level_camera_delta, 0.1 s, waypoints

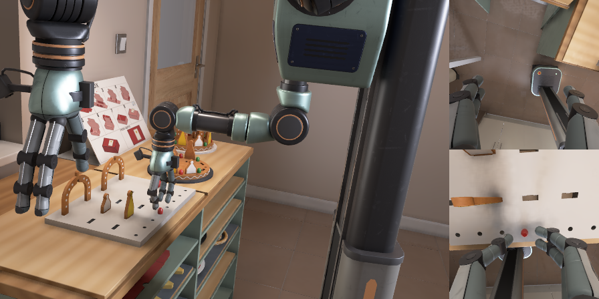R -127 506 1142, 0 100 0, 30 0 95, 36, tips 0 -27 145, 12 26 147, -12 26 147. L -193 230 556, 0 100 0, 9 0 100, 126, tips 0 75 145, 12 -74 147, -12 -74 147. Base. Camera 573, 3 29 96, 100 -10 0

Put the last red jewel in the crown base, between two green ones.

R501512499500500500478t500511500i500487500m500488500 L500500500500500500500 B500500500
